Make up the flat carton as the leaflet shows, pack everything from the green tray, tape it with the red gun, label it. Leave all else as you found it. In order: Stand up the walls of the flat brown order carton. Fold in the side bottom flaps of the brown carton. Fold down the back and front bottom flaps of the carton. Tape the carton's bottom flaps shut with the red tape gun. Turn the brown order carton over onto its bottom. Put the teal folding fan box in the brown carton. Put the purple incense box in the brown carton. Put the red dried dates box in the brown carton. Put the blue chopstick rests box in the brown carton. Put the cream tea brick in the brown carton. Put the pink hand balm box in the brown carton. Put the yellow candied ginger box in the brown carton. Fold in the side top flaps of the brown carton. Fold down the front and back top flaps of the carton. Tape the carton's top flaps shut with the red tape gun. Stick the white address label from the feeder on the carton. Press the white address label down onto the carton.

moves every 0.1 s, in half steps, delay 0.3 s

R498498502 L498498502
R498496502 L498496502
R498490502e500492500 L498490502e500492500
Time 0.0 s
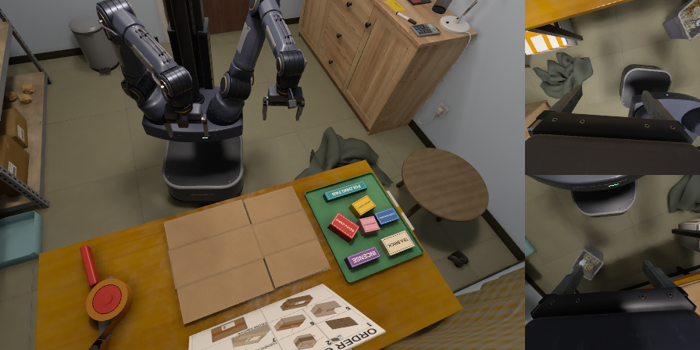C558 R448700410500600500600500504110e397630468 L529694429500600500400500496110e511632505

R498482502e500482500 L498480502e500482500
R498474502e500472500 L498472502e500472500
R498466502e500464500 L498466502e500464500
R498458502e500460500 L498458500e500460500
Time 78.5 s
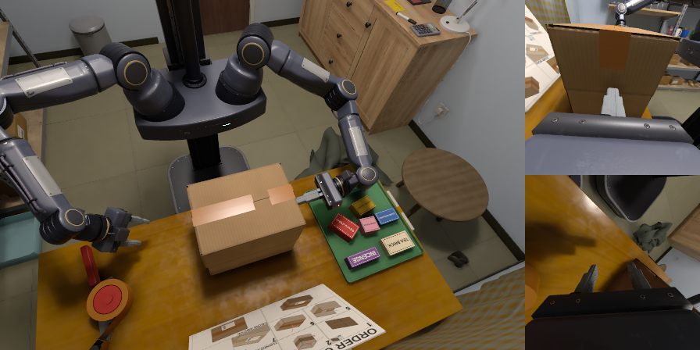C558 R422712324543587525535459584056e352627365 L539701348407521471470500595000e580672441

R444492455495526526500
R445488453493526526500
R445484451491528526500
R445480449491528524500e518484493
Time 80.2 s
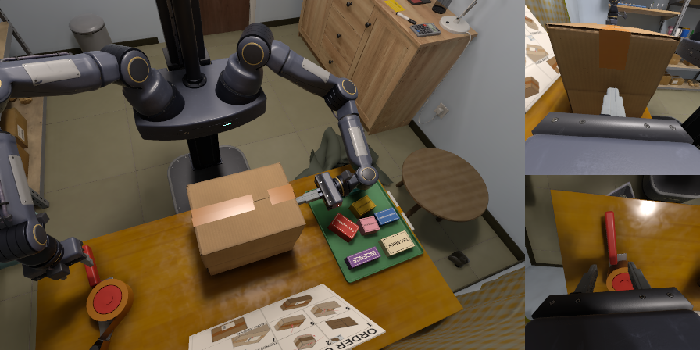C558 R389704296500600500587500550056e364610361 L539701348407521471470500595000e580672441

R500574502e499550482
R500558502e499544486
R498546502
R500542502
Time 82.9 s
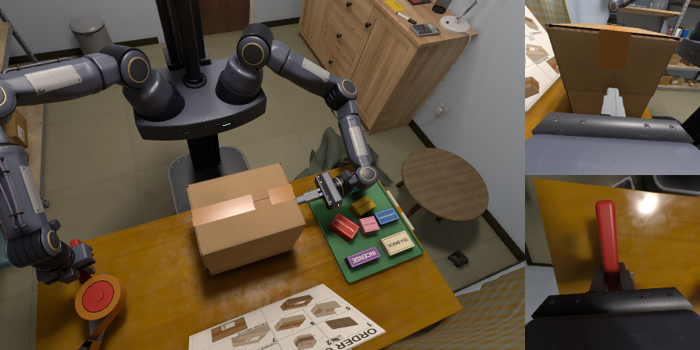C558 R390714295501600499587500550022e364615359 L539701348407521471470500595000e581672441

R576456462479510473500
R592448455474510471500
R592452457474508471500
R590448459474510469500
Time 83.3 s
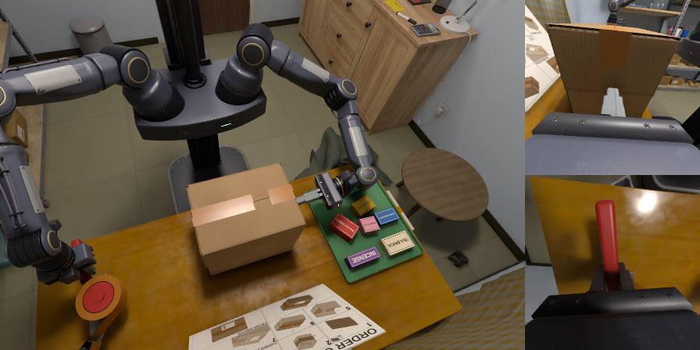C558 R394712294505600496588498548022e364615359 L539701348407521471470500595000e581672441

R586442461476512469500
R586436467478510467500
R583434472480510467500e500502498
R585430472480510467500e502504496
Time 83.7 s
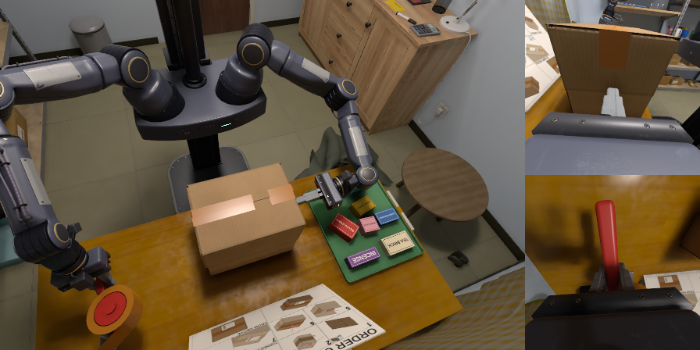C558 R416700283527593475590485542022e365612360 L539701348407521471470500595000e581672441

R581430474482510467500e508502494
R581426480482512465500e510496495
R577422486484512465500e508494498
R576420490486510465500e510494495
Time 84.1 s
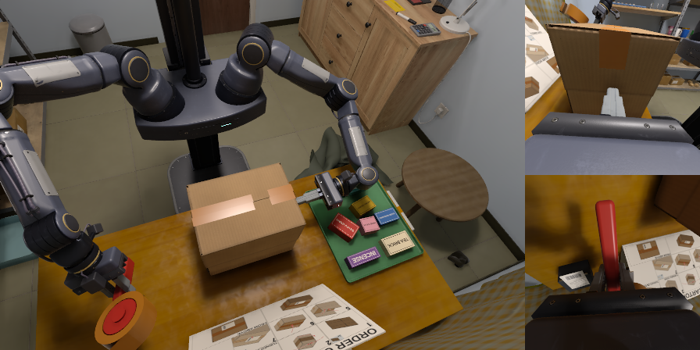C558 R435686276545580460587469538022e366611359 L539701348407521471470500595000e580672441

R574420490486510465500e512494495
R570422494488510465500
R566418497490510464500
R562418503490508464500
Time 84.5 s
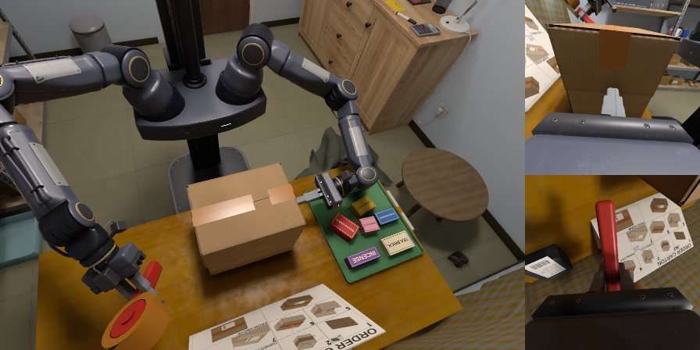C558 R452670272560561448580451534022e368609359 L539701348407521471470500595000e581672441

R560420507492508464500
R559420509494508464500
R557420509494508464500
R551426513496508464500
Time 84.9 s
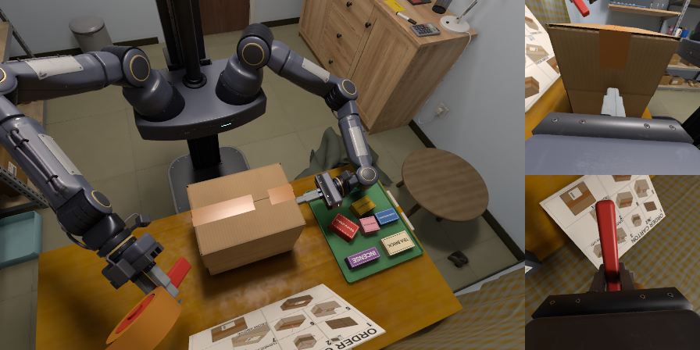C558 R466653271569540440567433532022e372605359 L539701348407520471470500595000e581672441

R547430518498508464500
R545430520500508464500
R543432522502508464500
R539436524502506464500e530482500
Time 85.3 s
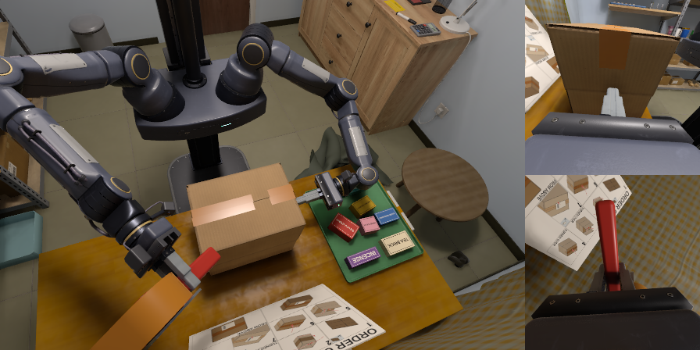C558 R479637274573519434548417529022e378601359 L539701348407521471470500595000e581672441

R537438526502506464500e528484499
R536444530504506466500e524492495
R532450530506506466500e522498493
R530456533508506466500e522502493
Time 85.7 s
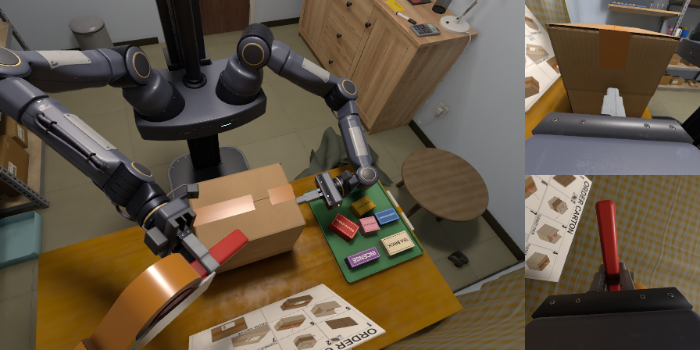C558 R488623278572500430524406525022e384596359 L539701348407520471470500595000e581672441

R528458533510506465500e522502493
R526464537510506467500e524504491
R524470539510506469500e523506489
R522476539512504469500
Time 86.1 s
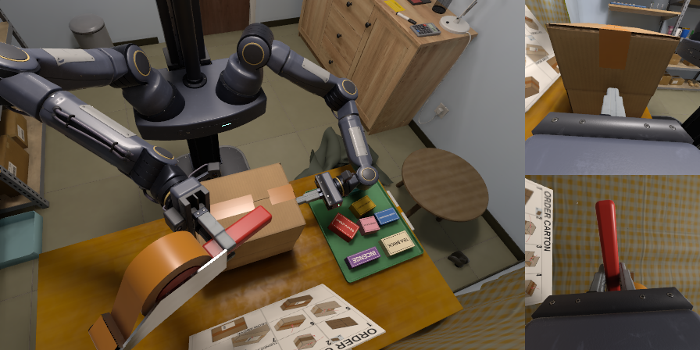C558 R495613284566486426498401517022e389596357 L539701348407520471470500595000e581672441

R522480541514504467500
R520488545516506469500
R521496549519506471500
R519502551521506471500
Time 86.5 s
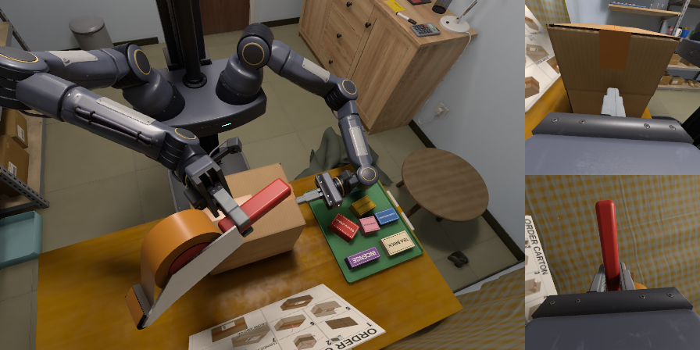C558 R501608292558479421474404507022e394597355 L539701348407520471470500595000e580672441

R517508551521506473500
R513514557521506475500
R511522565523508477500
R510530574525510479500
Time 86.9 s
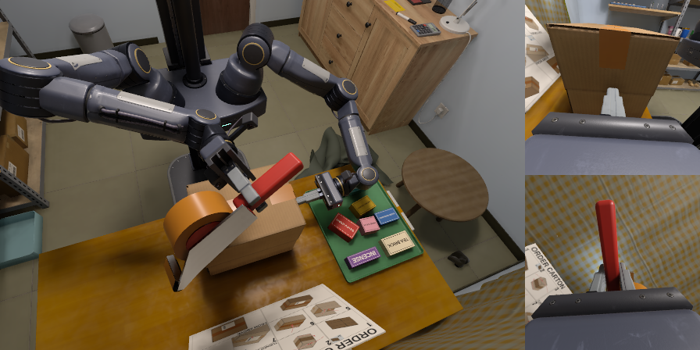C558 R505608303548480415451413493022e402600352 L539701348407520471470500595000e580672441

R508534580525510479500
R502540586525510481500
R499544588525510485500
R497526554514508493500
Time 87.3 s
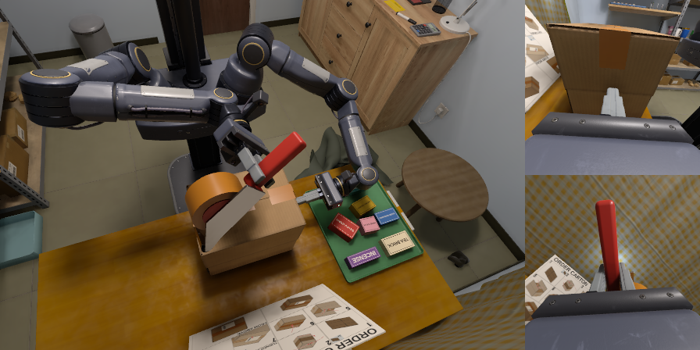C558 R508614318538489408435426482022e414604350 L539701348407520471470500595000e580672441

R497508518
hold
hold
hold
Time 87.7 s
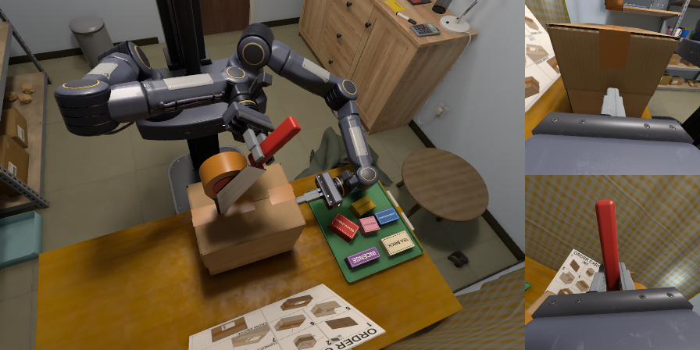C558 R508622332531499405427436476022e423607350 L539701348407520471470500595000e580672441

R498496502500500502500
R510506505
R535522514
R547532518
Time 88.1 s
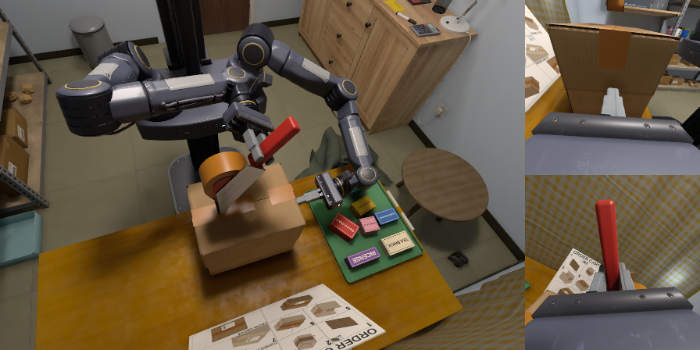C558 R508622332531499405427436476022e423607350 L539701348407520471470500595000e580672441

R543532518
R531526512
R516520509
R510514507
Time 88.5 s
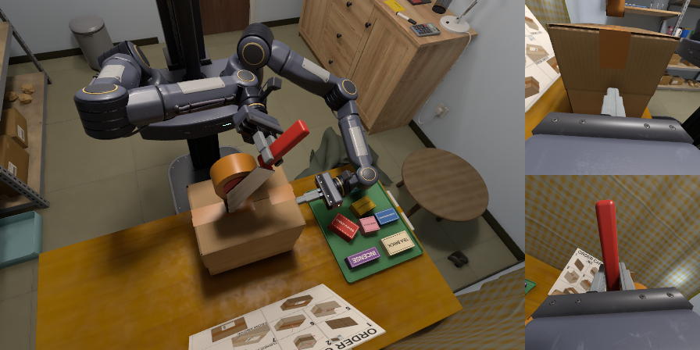C558 R515626334531500405427436476022e431610350 L539701348407520471470500595000e580672441

R510506507
R516502507
R520502509
R522502509
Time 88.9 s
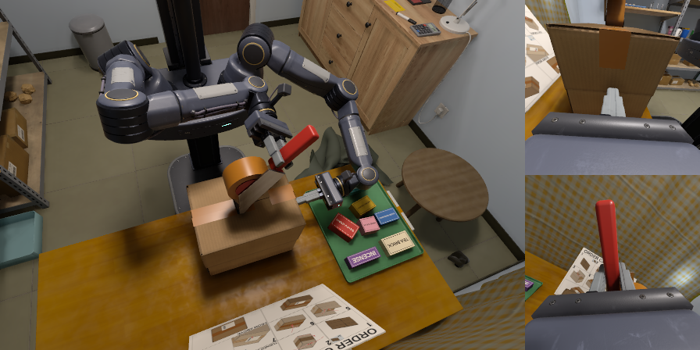C558 R520631336531500405427436476022e437613351 L539701348407520471470500595000e580672441

R527500511
R529500513
R529498513
R527500513
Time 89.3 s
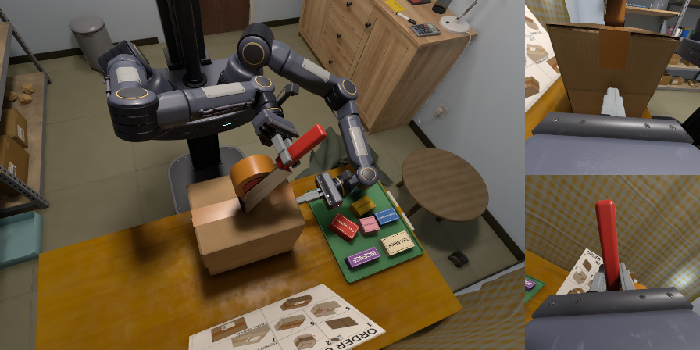C558 R526632337531500405428434477022e444614354 L539701348407520471470500595000e580672441

R527500513e524516509
R529498513
R529498511
R529498513
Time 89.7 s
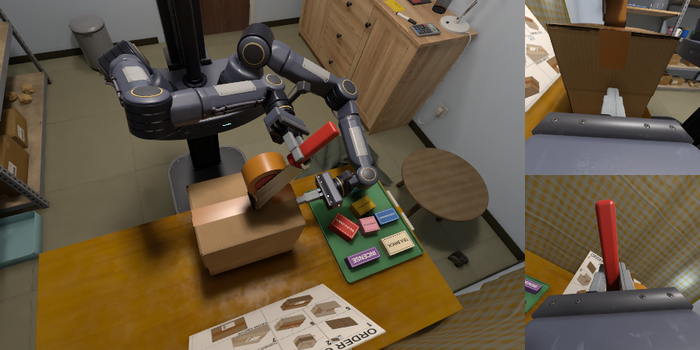C558 R532632340531500405428434477022e448615356 L539701348407520471470500595000e580672441

R527500513
R527500513
R529500511
R529498511
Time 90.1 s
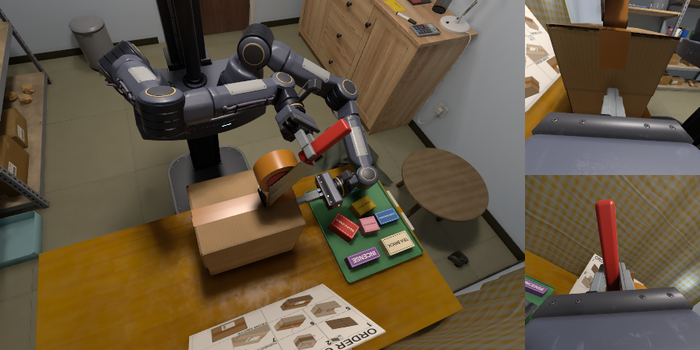C558 R539632342531500405428435477022e454617359 L539701348407520471470500595000e581672441

R527498513
R521488511
R508472506
R486458499
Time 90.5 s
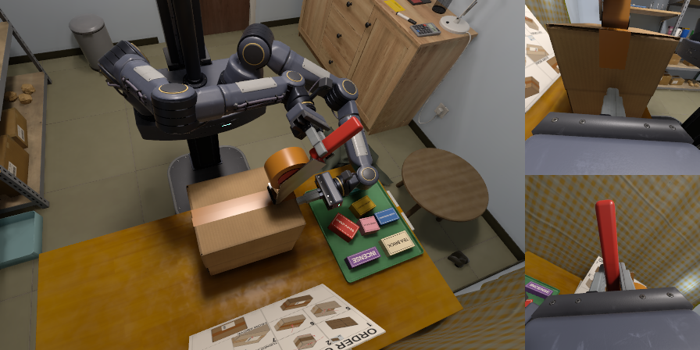C558 R546632344531500405428434477022e460618363 L539701348407520471470500595000e581672441

R457454488
R429464478
R408480471498500502500
R400492469
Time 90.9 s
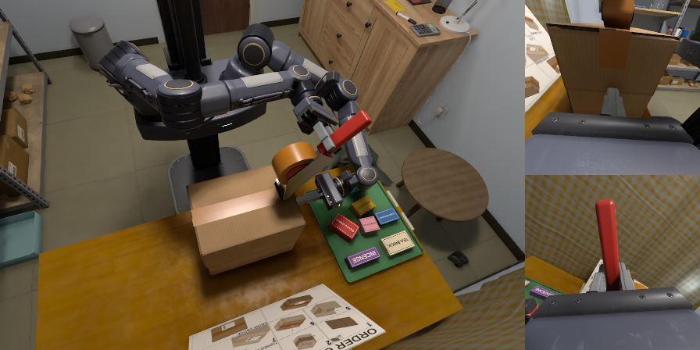C558 R547626345532500405427436476022e458614363 L539701348407520471470500595000e581672441

R398498467e410490457
R396498467e404494461
R396498467
R394496467
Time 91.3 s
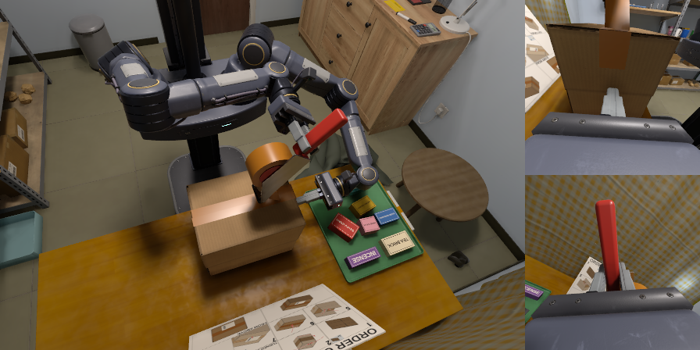C558 R528623338532500405427436476022e440610354 L539701348407520471470500595000e581672441

R396496467
R396498467
R396498467
R398498467e382494512
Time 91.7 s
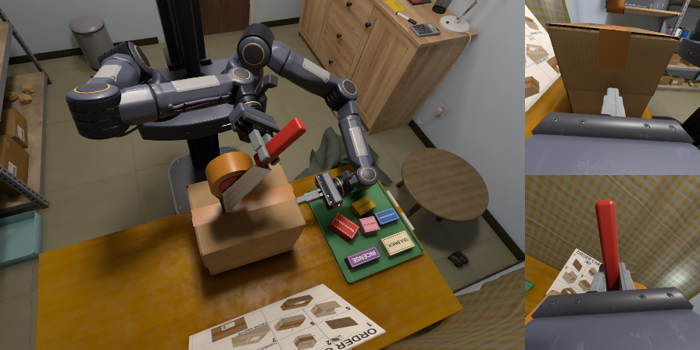C558 R508623332532500405427436476022e423608349 L539701348407520471470500595000e580672441

R398498467
R421496476
R462496492
hold
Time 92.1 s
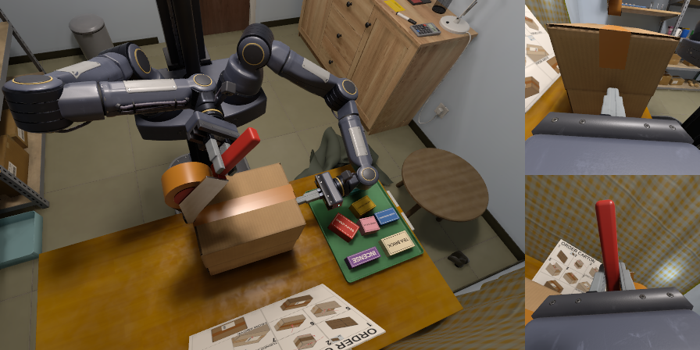C558 R483623323532500405427436476022e391605352 L539701348407520471470500595000e581672441

hold
hold
R507480486489492511500
R516462469479484519500
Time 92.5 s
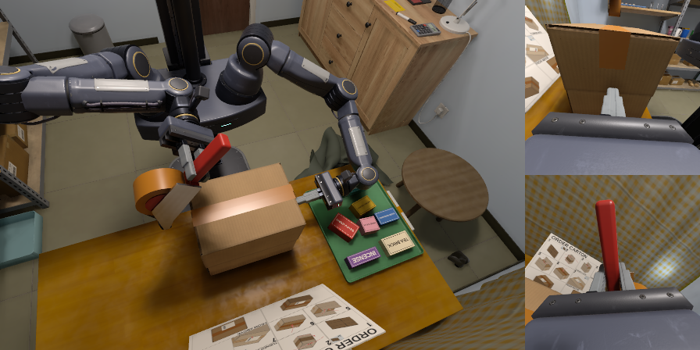C558 R476623321532500405427436476022e385604354 L539701348407520471470500595000e581672441

R518458465475482523500
R516464467475482525500
R515468471475484525500
R513472473475486525500
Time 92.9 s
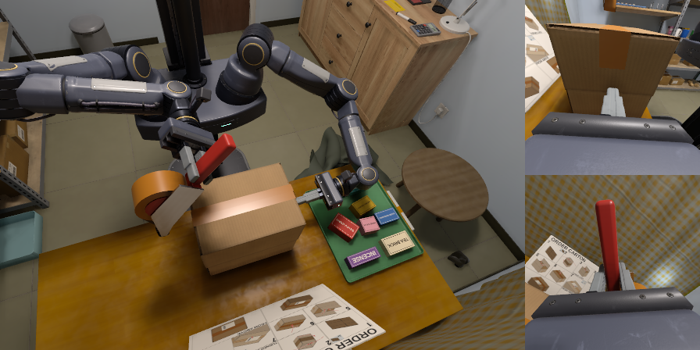C558 R479619316539494408435428477022e381601357 L539701348407520471470500595000e581672441

R511480473475486527500
R507484476477486529500
R503490476478488531500
R501494478478490531500
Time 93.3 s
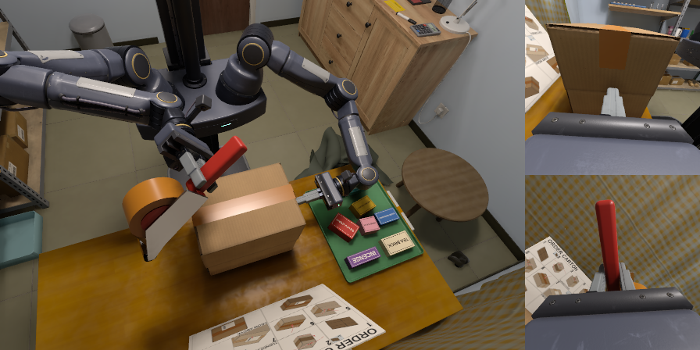C558 R482613310552486415451414484022e376598361 L539701348407520471470500595000e581672441

R499502478480490531500
R497506478480490531500
R495512478482490533500
R493518478484490533500
